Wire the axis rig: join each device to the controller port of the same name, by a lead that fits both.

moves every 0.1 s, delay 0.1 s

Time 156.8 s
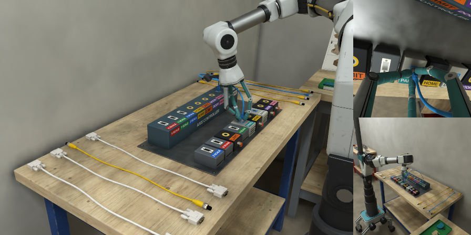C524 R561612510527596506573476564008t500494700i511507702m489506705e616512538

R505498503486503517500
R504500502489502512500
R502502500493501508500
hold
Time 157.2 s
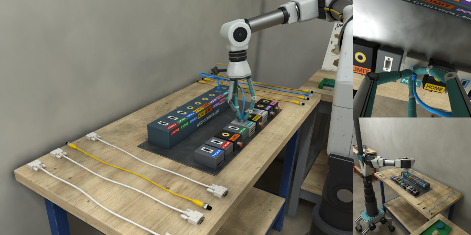C524 R561611511511599491576498564008t500494700i511506702m489506705e635517539

hold
hold
hold
hold
Rt500499500i495498498m506497494
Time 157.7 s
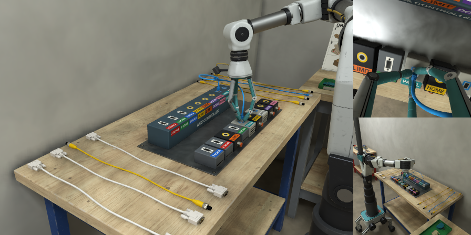C524 R561612510508599489576501564008t500494700i511505702m489506705e638518538

Rt500494500i499501497m501499493
Rt500488500i504504497m496502493
Rt500489500i505506497m495504495
Ri505506499m495504497
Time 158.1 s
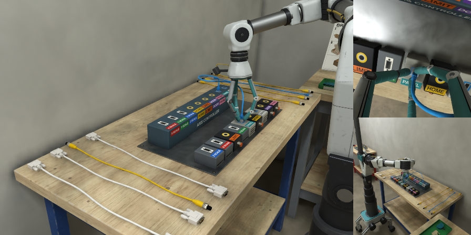C524 R561612510508599489577501564014t500487700i512506699m488507699e638518538

Ri503502500m497502501
R500499499i501500501m499500503
Ri500499501
Ri499499501
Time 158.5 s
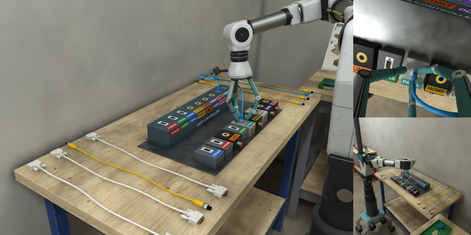C524 R561612510509599489577501564027t500481700i517511698m483510698e638518538

hold
hold
hold
hold
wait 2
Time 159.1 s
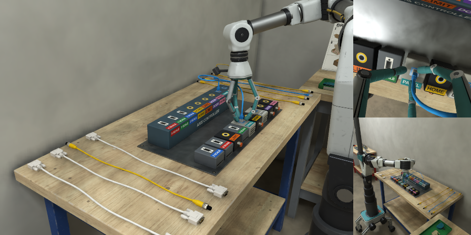C524 R561612510509599489577501564025t500481700i516510699m483510699e638518538

R501495498502497501500
R501491498504492503500
R502485497506486505500
R503482496507482507500
R503481496507482507500
